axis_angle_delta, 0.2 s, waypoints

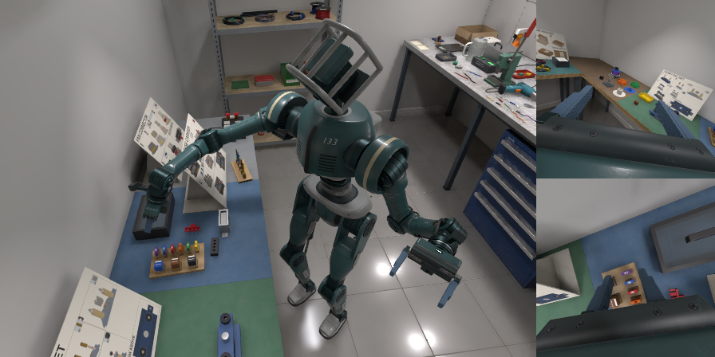R 643 -300 169, 38 -17 -91, -61 -78 -11, 46. L 272 482 311, 99 11 -7, 11 -99 5, 110. Base. Camera 799 581 1029, -48 -59 -65, -76 65 -4

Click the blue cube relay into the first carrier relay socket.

right position: 3.9 7.3 -6.7; rotation: -0.77 -0.04 0.63 5.5
left position: 0.0 0.0 0.0
base: 0.0 0.0 0.0
